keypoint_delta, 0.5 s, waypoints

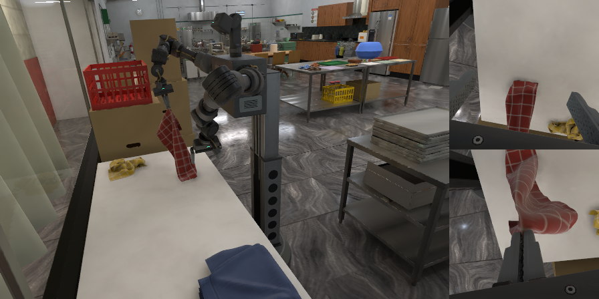R -357 408 1623, 18 98 -8, -93 14 -34, 2. L -120 559 1194, -14 91 40, -94 0 -34, 110. Base. Camera 1604, -2 40 92, 100 5 0

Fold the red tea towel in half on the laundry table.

R500498499497501499505499502 L499500501506500501498500495 B500500500
